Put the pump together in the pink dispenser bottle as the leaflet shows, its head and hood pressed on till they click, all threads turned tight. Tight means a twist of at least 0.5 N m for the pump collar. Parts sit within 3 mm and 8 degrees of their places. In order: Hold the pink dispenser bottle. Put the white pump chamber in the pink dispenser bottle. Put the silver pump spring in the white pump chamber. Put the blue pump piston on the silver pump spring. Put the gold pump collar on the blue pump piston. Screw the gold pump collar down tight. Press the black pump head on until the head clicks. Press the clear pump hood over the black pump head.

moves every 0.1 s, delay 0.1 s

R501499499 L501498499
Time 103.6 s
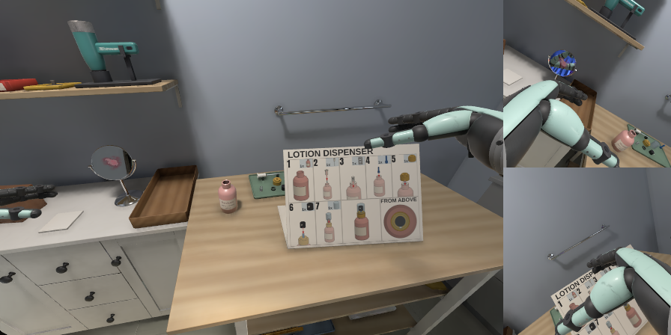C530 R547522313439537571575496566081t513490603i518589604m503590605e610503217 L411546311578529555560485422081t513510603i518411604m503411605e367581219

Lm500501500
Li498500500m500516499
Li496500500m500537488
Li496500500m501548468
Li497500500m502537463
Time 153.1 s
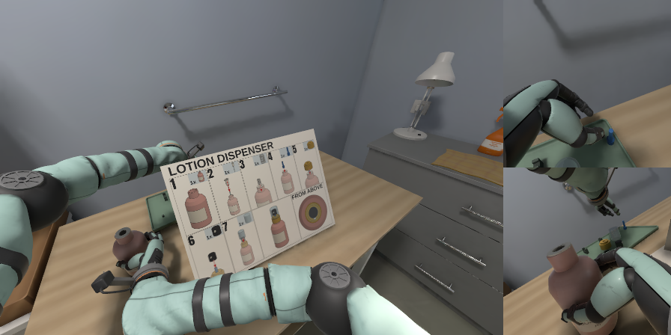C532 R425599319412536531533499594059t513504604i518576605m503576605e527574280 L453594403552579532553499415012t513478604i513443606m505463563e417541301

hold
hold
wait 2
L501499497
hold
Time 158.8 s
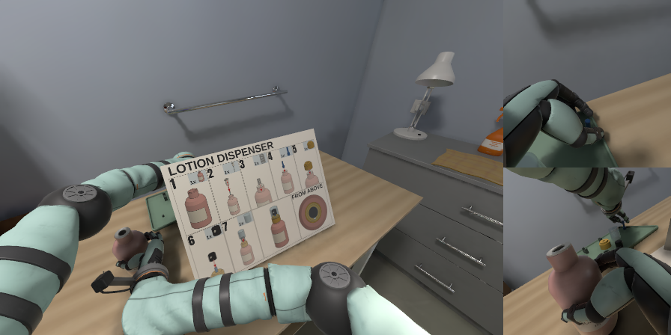C532 R425599319412536531533499594059t513504604i518576605m504576605e527574280 L460605407552579533553500415012t513478604i513444605m505463562e427551304

L498497495
L497497495
L497498495
hold
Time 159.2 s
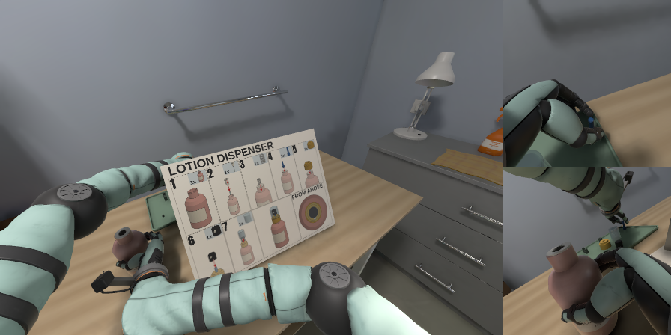C532 R425599319412536531533499594059t513504604i518576605m504576605e527574280 L458605406552579533553500415012t513478604i513444605m505463562e425550303

hold
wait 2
L500498496t500497500i500503500
Lt500495500i500505500
L501497497t500495500i500505500
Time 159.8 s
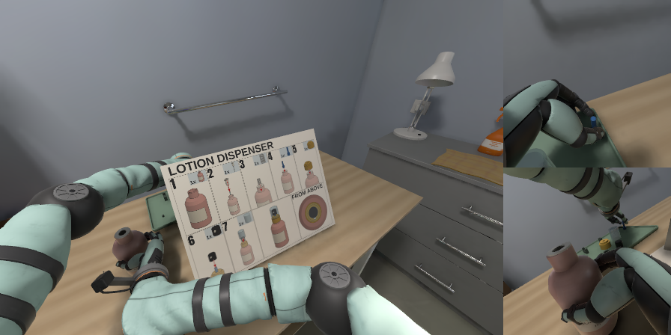C532 R425599319412536531533499594059t513504604i518576605m504576605e527574280 L458605406552579533553500415010t513477604i513445605m505463562e424550303

Lt500496500i500505500
Lt500496500i500505500
Lt500496500i501505500
Lt500496500i501506500
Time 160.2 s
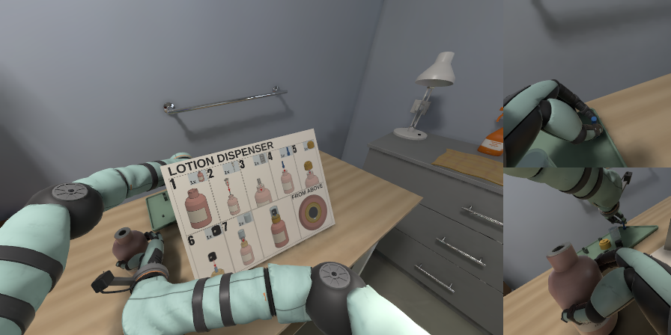C532 R425599319412536531533499594059t513504604i518576605m504576605e527574280 L458605406552579533553500415002t513471604i513451606m505463562e424550303

Lt500496500i501506500
Lt500498499i500503499
Lt501495498i501506497m500500498
Lm500500497
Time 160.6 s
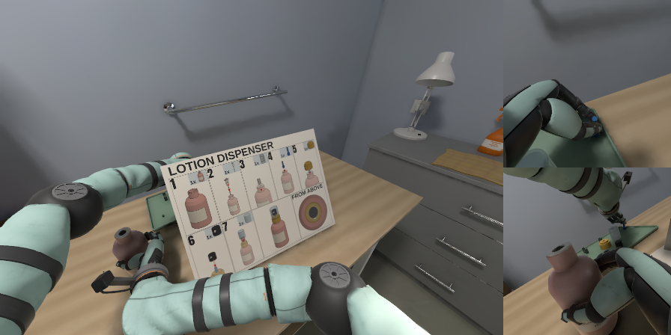C532 R425599319412536531533499594059t513504604i518576605m504576605e528574280 L458605406552579533553500415000t513470605i514453606m505463562e424550303

Lt501492498i501507498
Lm500500497
Lm500500497
L501498497
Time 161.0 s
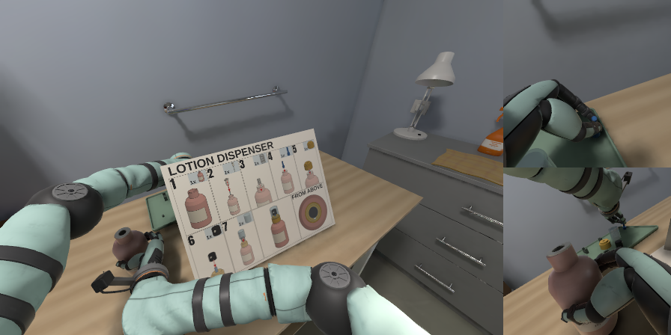C532 R425599319412536531533499594059t513504604i518576605m504576605e527574280 L458605406552579533553500415000t513469604i514453606m505463559e424550303

Rt505546486m500483498 L501496497
L501487497
L501475497
L499468496m500500499e497484498
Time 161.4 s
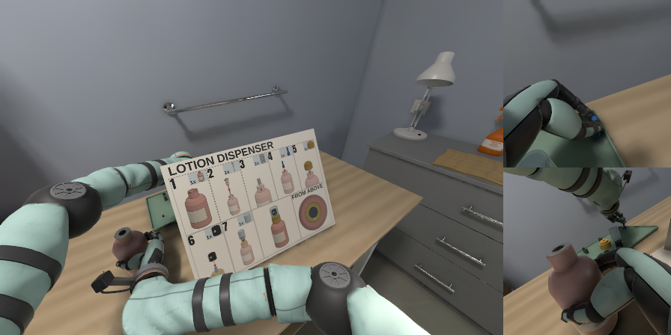C532 R425599319412536531533499594059t513504604i518576605m504576605e528574280 L458602406552579533553500415000t513469605i513454606m505463557e423547303

L495466494500501500500
L485469489500503501500
L474475483499504502500
L464480479499505501500
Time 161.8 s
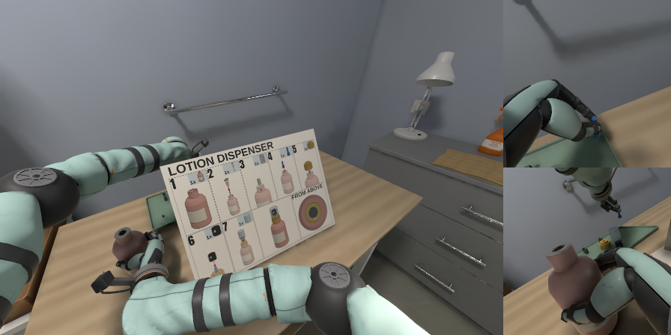C532 R425599319412536531533499594059t513504604i518576605m504576606e527574280 L453589403552579531551500414000t513469605i513454606m505463556e414538299

L458485476499506502500
L456487475499507502500
L456488474499507502500
L458487472499508502500
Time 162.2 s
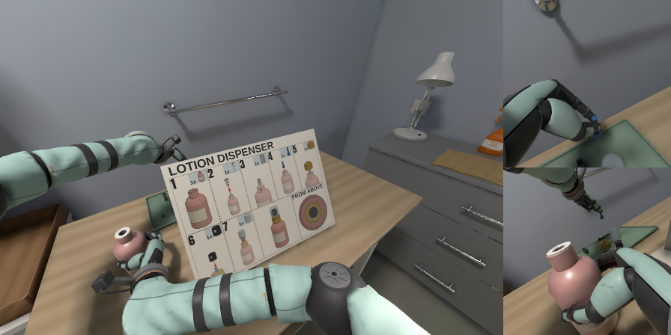C532 R425599319412536531533499594059t513504604i518576605m504576606e528574280 L434583394552581526544501410000t513469605i513454606m505463556e397536289

L461486468499508502500e470495473
L468486462499508503500e471494469
L476486456498509503500e472495465
L485487452498509503500
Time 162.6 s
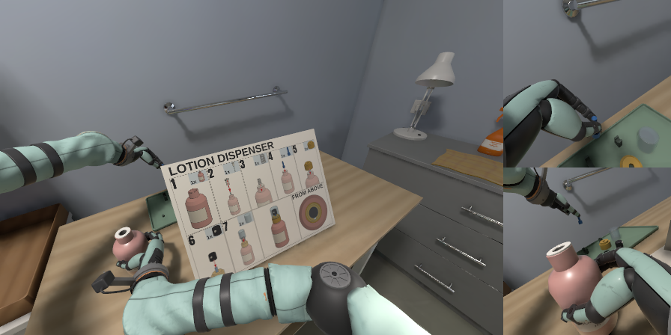C532 R425599319412536531533499594059t513504604i518576605m504576606e528574280 L419578379552583520533502406000t513469605i513454606m505463556e383533274

L494488450498509503500
L503489449498508502500
L509489449498508502500
L511489449498508502500
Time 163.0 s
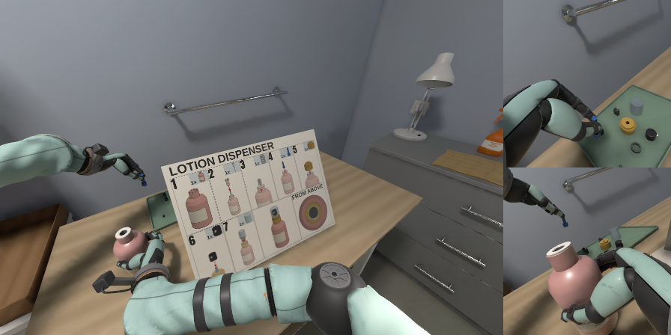C532 R425599319412536531533499594059t513504604i518576605m504576606e528574280 L416573358550586512521502402000t513469605i513454606m505463556e374530257

L512491450498508502500
L511493453498507502500
L510496455498505501500
L510500458499503500500
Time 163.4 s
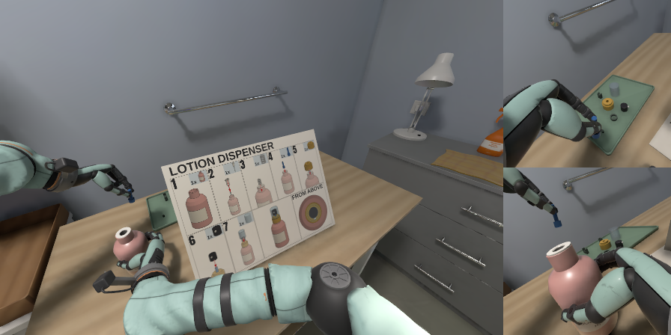C532 R425599319412536531533499594059t513504604i518576605m504576606e528574280 L420571337548587506512501401000t513469605i513454606m505463556e370530241

L509502462e496504472
L507502468
L506502475
L504501485
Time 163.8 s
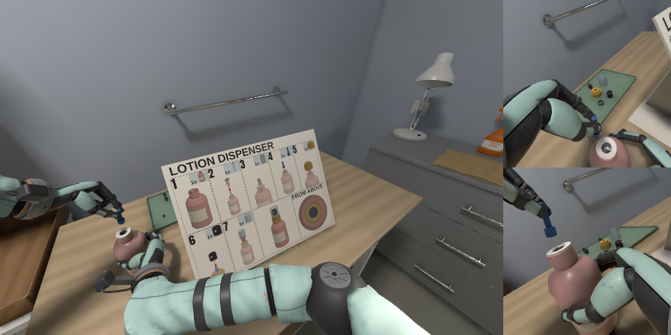C532 R425599320412536531533499594059t513504604i518576605m504576606e528574280 L423572322548587506510501401000t513469605i513454606m505463556e369531230

Lt499494498
hold
hold
hold
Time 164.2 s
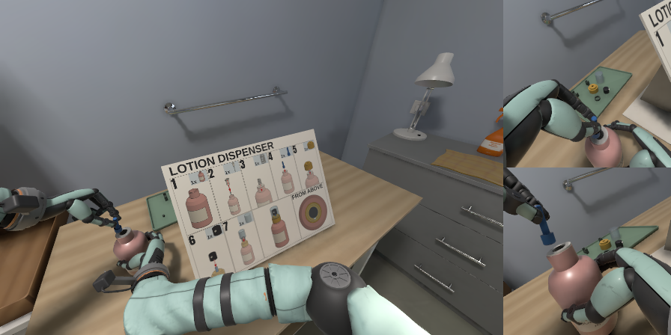C532 R425599319412536531533499594059t513504604i518576605m504576606e528574280 L424572319548587505510500400000t512469604i514454606m505463556e368531229

hold
Lt502494498
L500498500
hold
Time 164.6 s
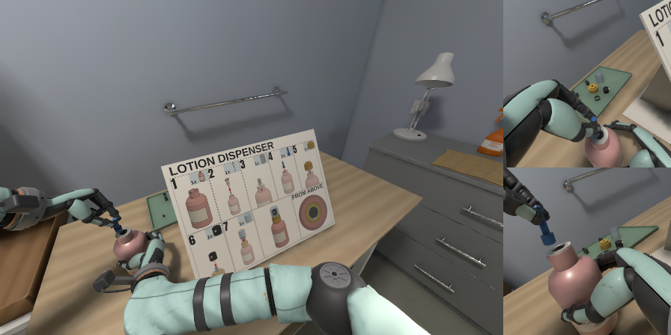C532 R425599319412536531533499594059t513504604i518576605m504576606e528574280 L424572320548587505510500400000t512469604i514454606m505463556e369531229

hold
hold
L501500499500500497500
L500501499501500493500
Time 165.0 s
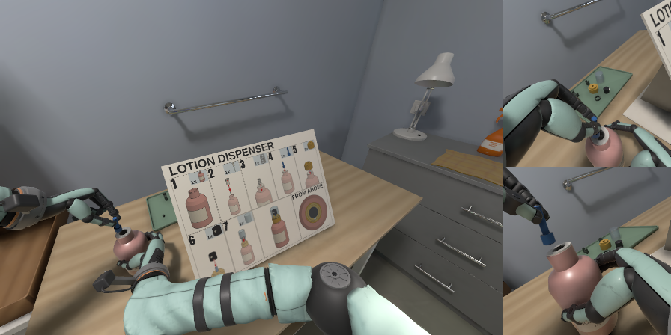C532 R425599319412536531533499594059t513504604i518576605m504576606e528574280 L424572320549587505510500400000t513469604i514454606m505463556e368531229

L499501499502500490500
L500502499502500488500
L500502500501500491500
L500502500501500494500
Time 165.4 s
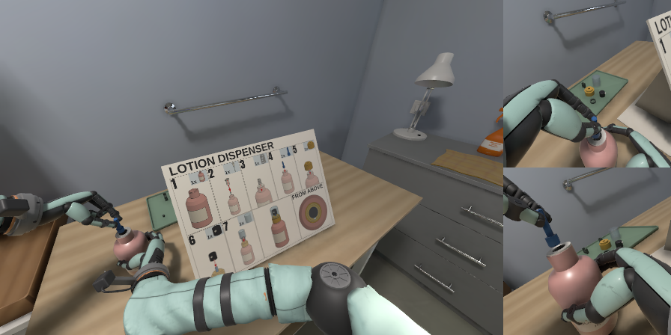C532 R425599320412536531533499594059t513504604i518576605m504576606e528574280 L424574320562578506510500400000t513469604i514454606m505463556e368532227

L500503499
L501503498
hold
L501499499
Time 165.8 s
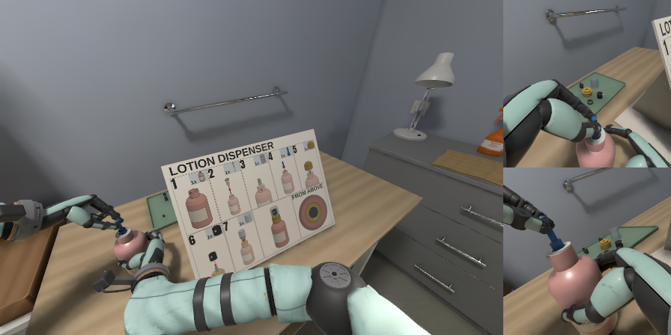C532 R425599320412536531533499594059t513504604i518576605m504576606e528574280 L423575320565576507510500400000t513469604i514454606m505463556e368532226

hold
hold
L501503499
L501507499
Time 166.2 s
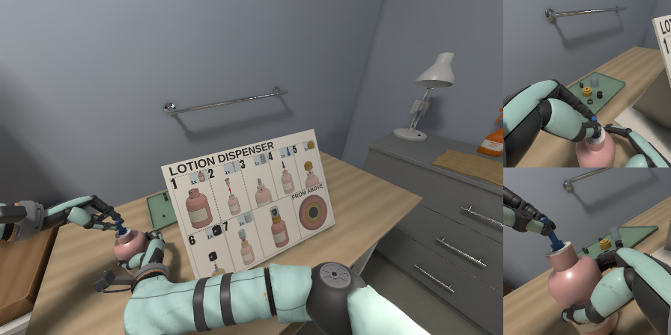C532 R425599320412536531533499594059t513504604i518576605m504576606e528574280 L423576320565576507510500400000t513469604i514454606m505463556e368532227

L501505498
hold
hold
Rt503546487
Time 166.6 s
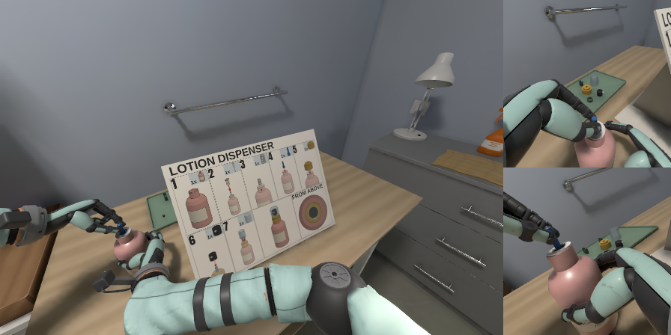C532 R425599320412536531533499594059t513504604i518576605m504576606e528574280 L423578320565576507510500400000t513470604i514454606m505463556e368532227

Lt501494499
Lt501499500i501500500m500500503
Lt500513502i499488502m500500517
Lt500524502i500469501m498481541
Lt500537499i502465500m498459546
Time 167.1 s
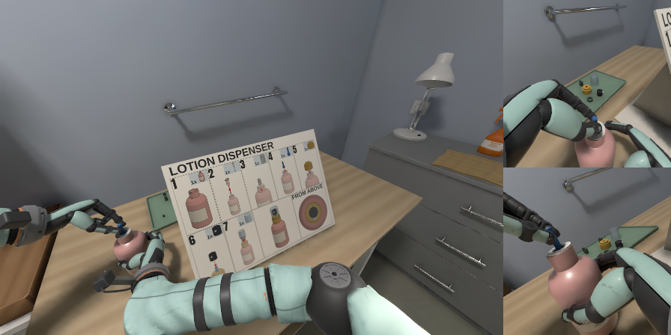C532 R425599320412536531533499594059t513504604i518576605m504576606e528574280 L423578320565576507510500400005t513474606i513448607m505465565e368532227

Lt500531497i503468496m499448532
Li504482496m500466511
Lt500509498m501484501
Lt500504499m500492499
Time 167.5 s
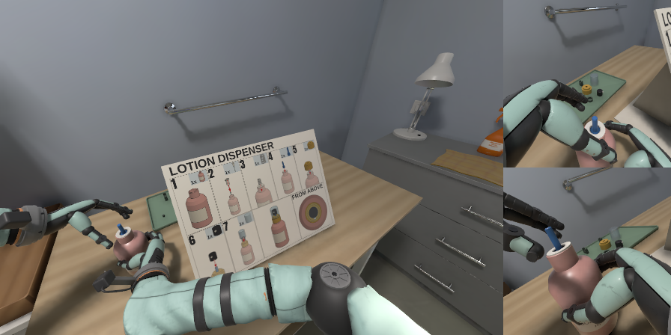C532 R425599320412536531533499594059t513504604i518576605m504576606e528574280 L423578320565576507510500400080t513508604i516413605m503417606e368532227

Li501499500
L501497499
L501487500
L500477502500499501500t500498501i500506501m500502500
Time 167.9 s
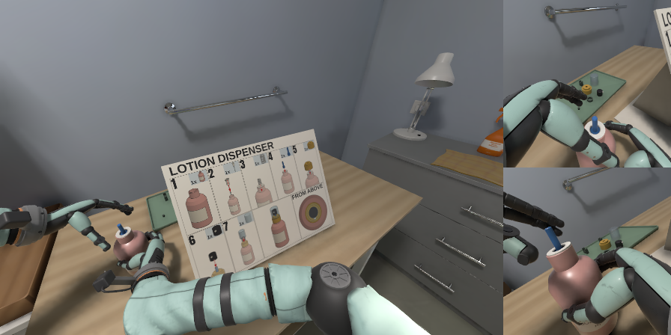C532 R425599319412536531533499594059t513504604i518576605m504576606e528574280 L423577320564576506510500400081t513511603i518411604m503411605e368532227

L495477511498496504500t500492501i500511501m500508500
L489483523496492508500t500489501i500514501m500512500
L485493534495490511500t500488501i500512500m500512500
L482502540495489513500i500505500m500511500
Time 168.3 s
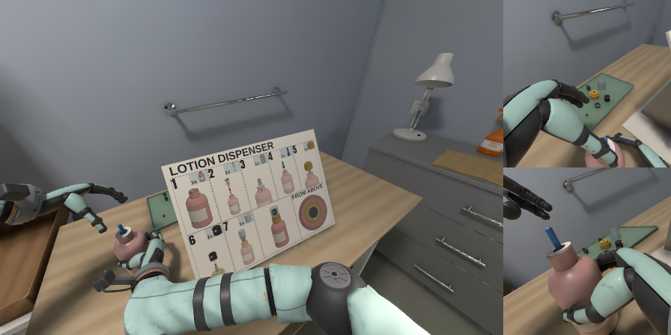C532 R425599320412536531533499594059t513504604i518576605m504576606e528574280 L419570328557582508518497402070t513504604i518423605m503420605e369530235

L481509542495489513500t500493499i500504500m500505500
L481515543496489513500t500496498m500505500
L486518543496489513500t500504500i500503500m500502500
L493520543495488514500t500498500i500505500m500504500e518504552
